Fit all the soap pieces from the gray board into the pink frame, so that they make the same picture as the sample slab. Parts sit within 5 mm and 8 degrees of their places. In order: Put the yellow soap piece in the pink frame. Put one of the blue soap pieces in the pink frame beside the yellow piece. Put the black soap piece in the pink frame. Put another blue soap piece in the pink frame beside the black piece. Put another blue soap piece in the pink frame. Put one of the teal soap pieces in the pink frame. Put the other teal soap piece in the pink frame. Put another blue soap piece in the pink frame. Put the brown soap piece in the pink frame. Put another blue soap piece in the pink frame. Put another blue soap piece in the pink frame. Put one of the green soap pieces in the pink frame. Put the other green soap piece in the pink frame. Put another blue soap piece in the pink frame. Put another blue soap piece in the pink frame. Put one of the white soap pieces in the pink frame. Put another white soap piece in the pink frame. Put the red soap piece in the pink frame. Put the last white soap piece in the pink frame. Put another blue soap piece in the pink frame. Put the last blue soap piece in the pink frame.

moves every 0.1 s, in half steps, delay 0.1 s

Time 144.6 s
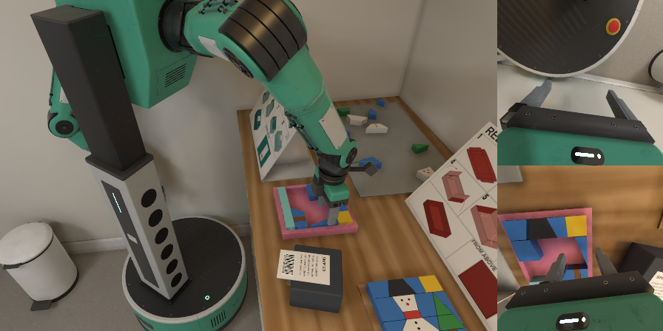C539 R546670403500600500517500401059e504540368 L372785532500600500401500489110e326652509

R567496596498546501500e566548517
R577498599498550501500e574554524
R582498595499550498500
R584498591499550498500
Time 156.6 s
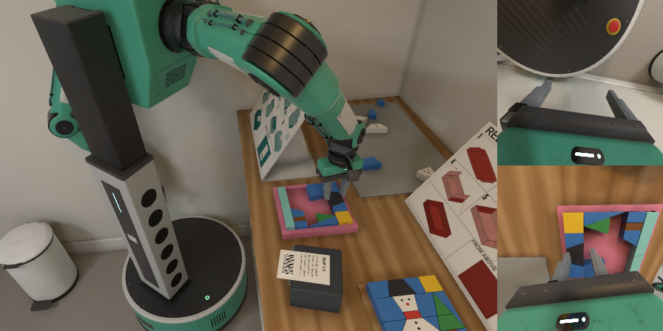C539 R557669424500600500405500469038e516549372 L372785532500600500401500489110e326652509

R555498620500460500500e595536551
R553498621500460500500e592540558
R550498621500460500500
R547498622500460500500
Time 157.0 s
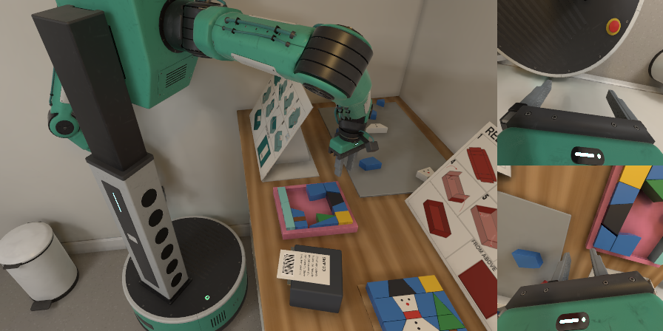C539 R569669450499600500419500442038e536557384 L372785532500600500401500489110e325653509

R545498623500460500500
R543498624502460499500
R541498625502460499500
R537498625499460498500
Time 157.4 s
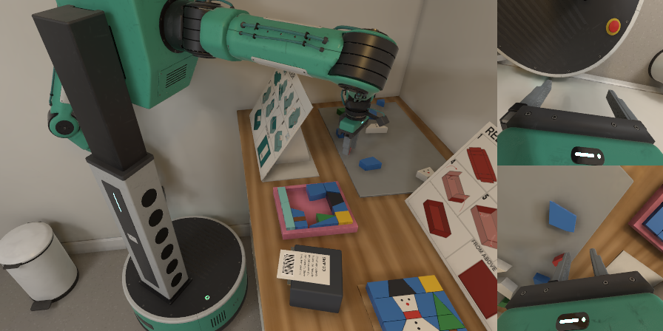C539 R579669477499600500440500420038e553565403 L372785533500600500401500489110e325653509

R535496626499458498500
R532496625502460499500e553522605
R529498627502460499500
R525496629502460499500
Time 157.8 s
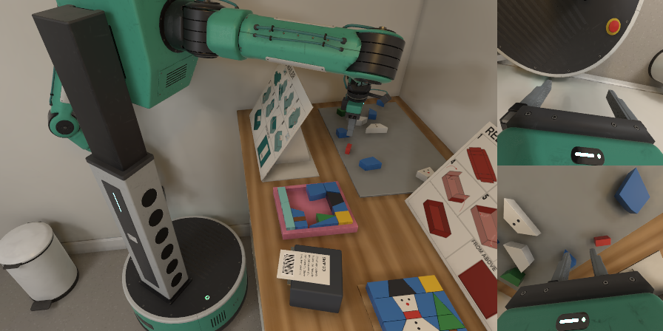C539 R586669505500600500467500405038e565570426 L372785533500600500401500489110e326652509

R520498627500460500500
R518496628502460499500
R512496625502460499500e516514616
R507496607502466499500
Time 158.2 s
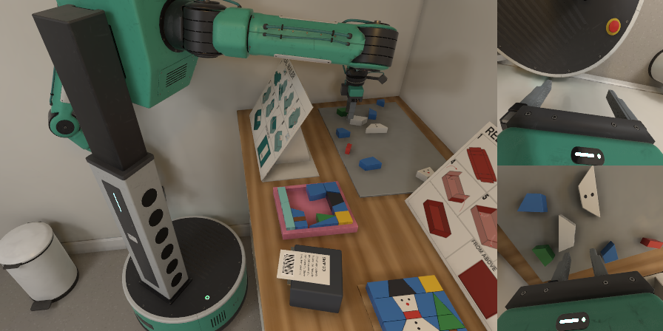C539 R590669533499600500497500400038e570575451 L372785533500600500401500489110e326652509

R503496587501474497500
R499502557501482497500
R498506535500488500500
R499510519500494500500
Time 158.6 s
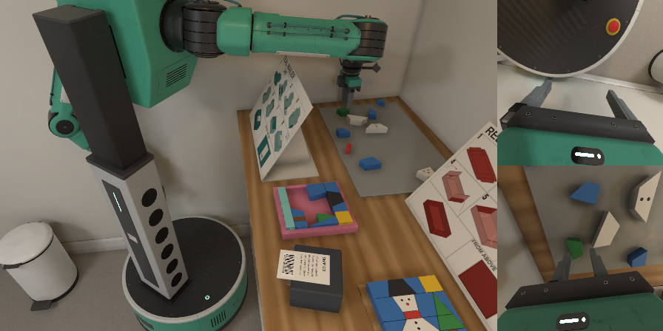C539 R591669546500600500512500401038e570577463 L372785533500600499401500489110e325652509

R498512510
R498508501
hold
hold
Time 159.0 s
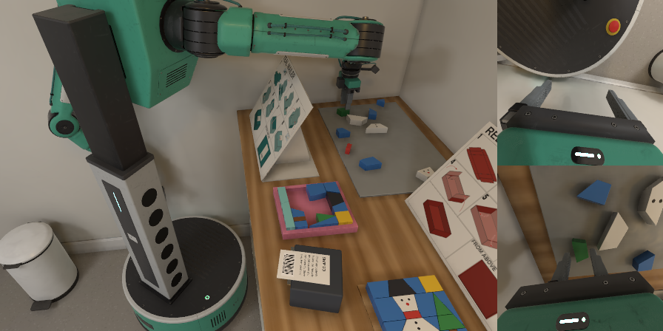C539 R591672548500600500513500401038e570578466 L372785533500600500401500489110e325652509

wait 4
R496496497
hold
hold
hold
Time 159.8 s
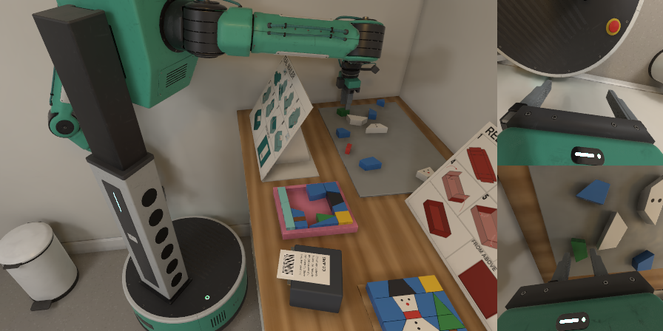C539 R591671548500600500513500401038e570578466 L372785533500600500401500489110e325652509

R497506499
R496516497
R496518497
R497514499
hold
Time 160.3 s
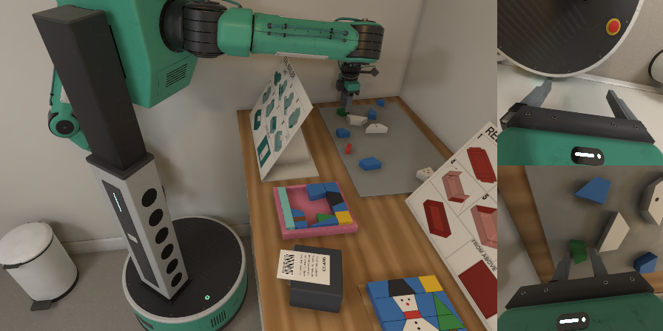C539 R591675548500600500513500401038e570580467 L372785533500600500401500489110e325652509

hold
hold
R497498499
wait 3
R497498499500500500484
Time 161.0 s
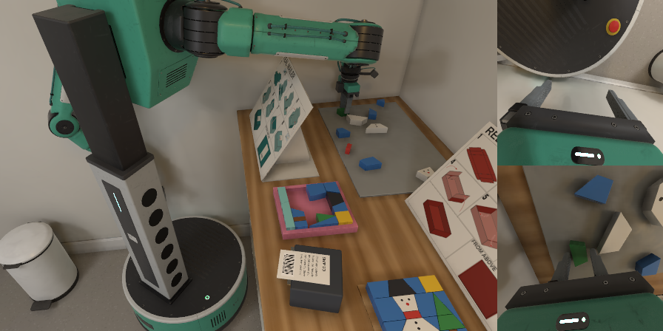C539 R591676548500600500513500401038e570580467 L372785533500600500401500489110e325652509

hold
hold
hold
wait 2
R497466499
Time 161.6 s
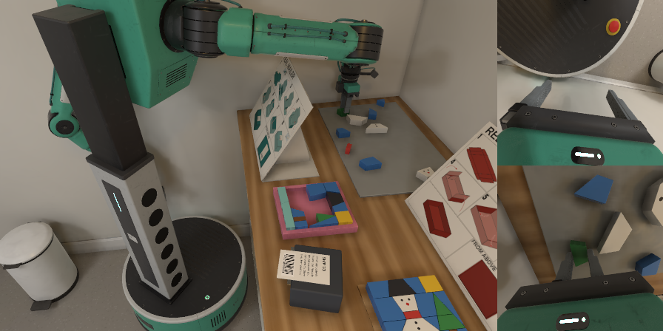C539 R591676548500600500513500401029e570580467 L372785533500600500401500489110e325652509

R497438499
R496446493502498499500
R494472480500494500500
R494484458500488500500
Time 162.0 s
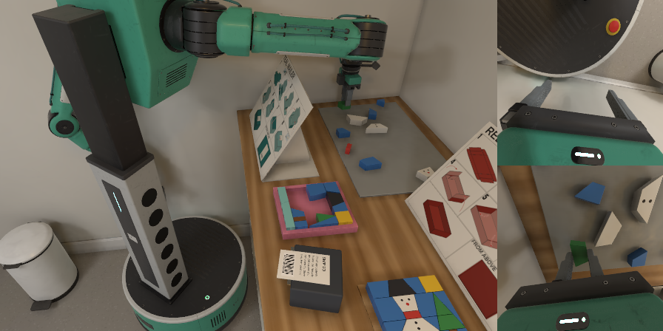C539 R591667546500600500515500401029e570576463 L372785533500600500401500489110e325652509

R491486432500482500500
R489490402500474500500e496480412
R487494382500468500500e489478395
R485498374501466502500e481480388
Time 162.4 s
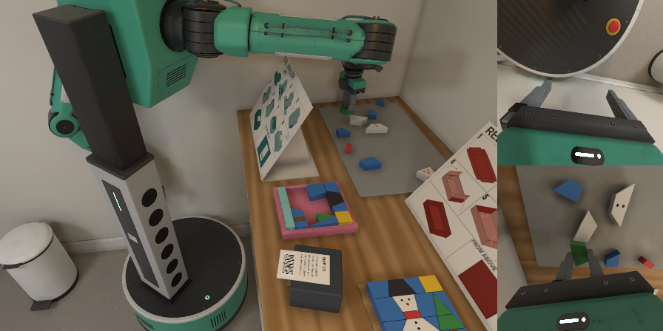C539 R589665526501600500533500406029e569572443 L372785533500600500401500489110e326652509

R483498373499466503500
R484498375498466501500
R484500375498466501500
R479498375500466500500
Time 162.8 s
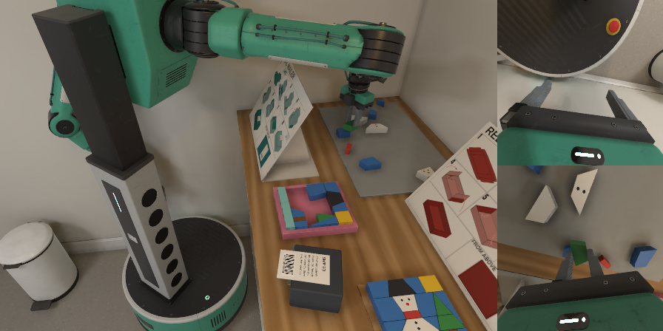C539 R586665499500600500556500417029e562568419 L372785533500600500401500489110e326652509

R477496376500466500500
R473498376500466500500
R469498378498466501500
R465498378498466501500e431474412
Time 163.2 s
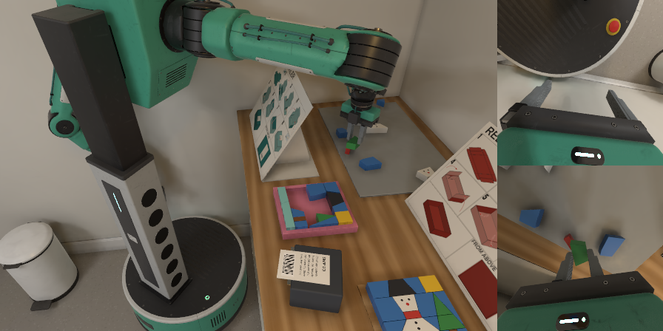C539 R581665472500600500576500435029e550563398 L372785533500600500401500489110e326652509

R461498380500466500500e425474418
R453498382501466502500e417474420
R445498384501466502500
R437498389500466500500
